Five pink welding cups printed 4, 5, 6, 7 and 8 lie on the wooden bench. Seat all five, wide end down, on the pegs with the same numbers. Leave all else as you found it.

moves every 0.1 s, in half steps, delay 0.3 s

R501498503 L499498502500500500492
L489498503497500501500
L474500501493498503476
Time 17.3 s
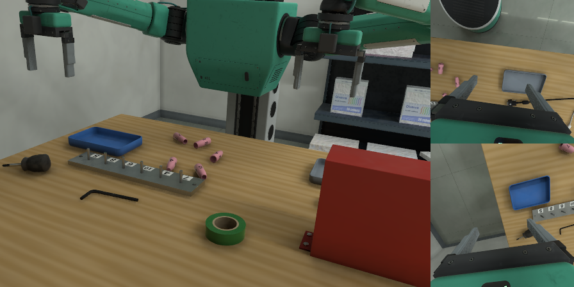C520 R410538468500600500589500454110e385493558 L561537454500600500588500453110e647496488

L449504500490498506500
L424510499484496507460
L403518498480494509460
L390528497478494510464e430466454
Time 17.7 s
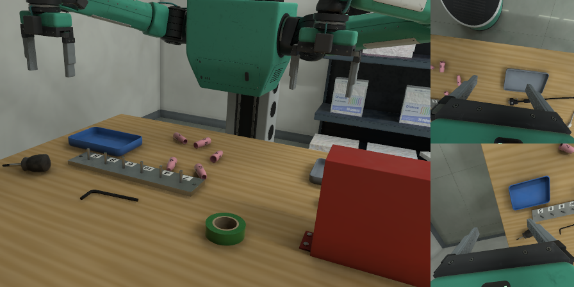C520 R410537468500600501589500454110e386493558 L557538454498600497589500454110e646496487

L386536495477494512500e421466453
L388542496475496511488
L392548498475496511500
L394552498478494510500
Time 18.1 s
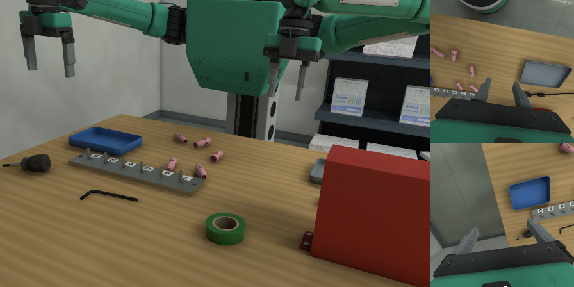C520 R410538468500600501589500454110e385493558 L537543453493598483591499458049e635490479

L409558497480496509500e406500458
L427564498486496508500e417508464
L453560500492498505500
L481548500496500502500
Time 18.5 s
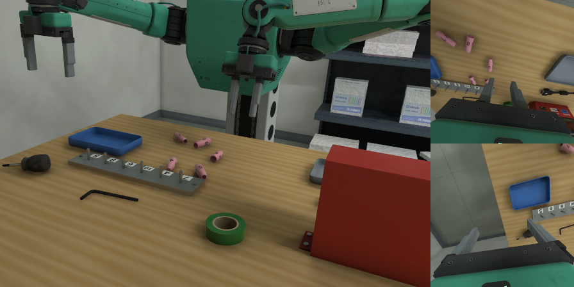C520 R410537468500600501589500454110e385493558 L514553453487594467592499461037e616486469

L497532501
hold
hold
hold
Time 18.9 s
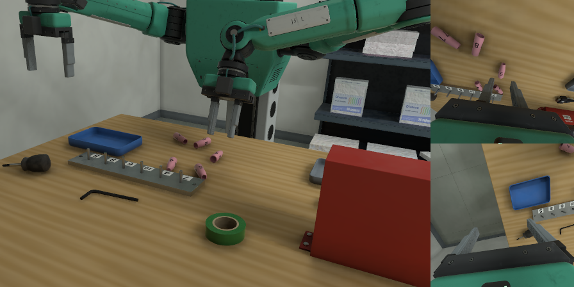C520 R410538468500600501589500454110e385493558 L506565452485592463593500462037e604489463

hold
hold
hold
L502496504
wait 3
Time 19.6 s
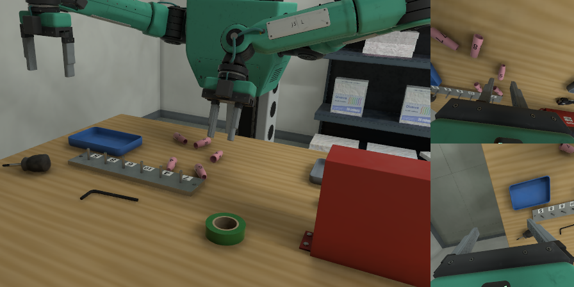C520 R410538468500600501589500454110e385493558 L506566452485591463592500462037e604490463

L497516501
L495532501
L496544502
L498544503e485518491
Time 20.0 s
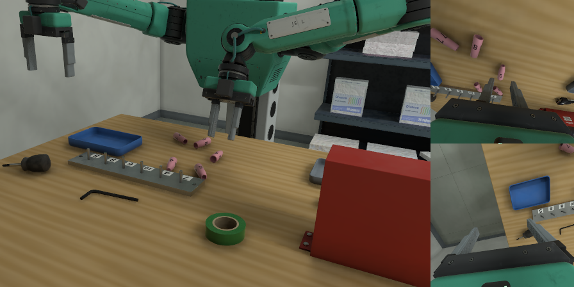C520 R410538468500600501589500454110e385493558 L506566453485591462593500462037e604490463

L499532502
L499520502
hold
hold
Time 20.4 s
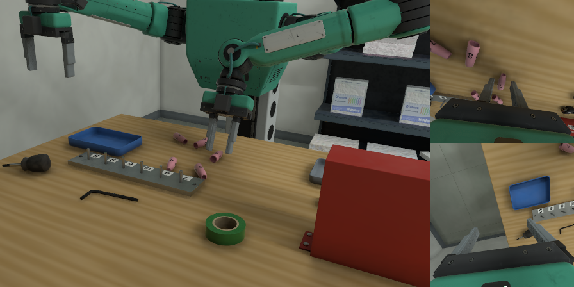C520 R410538468500600501589500454110e385493558 L505575453485592463593500462037e601493461

hold
L501498503498500499491
L501500503
hold
L502500501
